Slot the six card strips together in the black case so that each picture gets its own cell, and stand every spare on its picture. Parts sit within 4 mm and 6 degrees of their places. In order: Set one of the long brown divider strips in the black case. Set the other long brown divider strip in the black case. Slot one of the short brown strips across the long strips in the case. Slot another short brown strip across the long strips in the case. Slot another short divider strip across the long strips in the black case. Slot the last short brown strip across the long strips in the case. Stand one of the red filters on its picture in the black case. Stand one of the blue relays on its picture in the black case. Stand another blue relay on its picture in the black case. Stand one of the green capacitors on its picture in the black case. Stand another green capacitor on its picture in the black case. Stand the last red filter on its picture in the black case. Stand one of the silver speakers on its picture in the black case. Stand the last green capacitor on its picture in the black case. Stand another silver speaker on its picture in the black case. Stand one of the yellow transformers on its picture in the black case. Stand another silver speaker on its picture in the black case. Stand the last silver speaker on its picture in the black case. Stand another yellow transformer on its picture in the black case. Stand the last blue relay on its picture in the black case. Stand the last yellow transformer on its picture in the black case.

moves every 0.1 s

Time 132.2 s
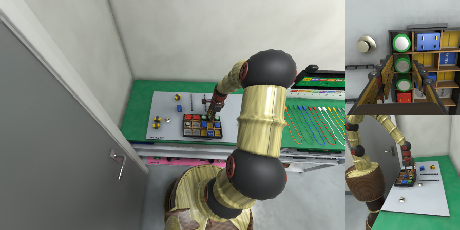C557 R570703373501600500495500400039e557552307

hold
hold
R500495499
R500491499500500500503
R501484501
R504480506
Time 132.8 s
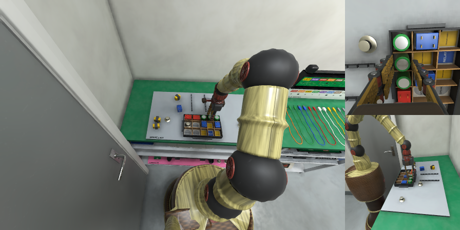C557 R570700373501600500495500400039e557550305

R511485519
R517494531
R522501540
R523503541
R516502528
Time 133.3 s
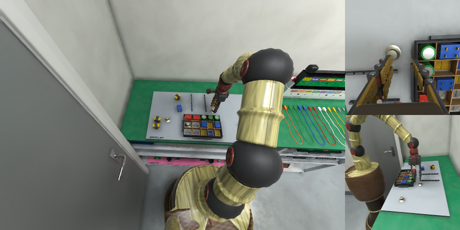C557 R579698390501600499495499400042e562556314

R508499514
R503497504501500500500
hold
hold
hold
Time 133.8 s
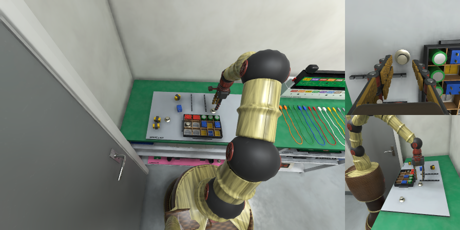C557 R582698394500600499495499400042e563558317

hold
hold
hold
R498498498
hold
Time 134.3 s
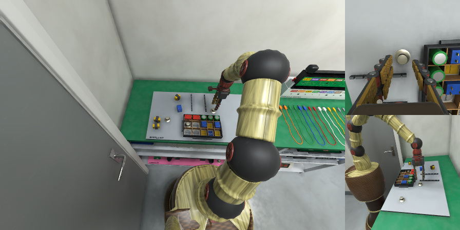C557 R582698394500600499495499400042e563558317

R499498499
hold
hold
R499503499
R499510499
R500518499
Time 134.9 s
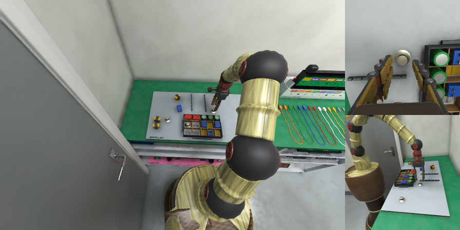C557 R582701394500600499495499400042e563559318

R500522499
R500516499
R499506498500500500476
R499499499
R499500498
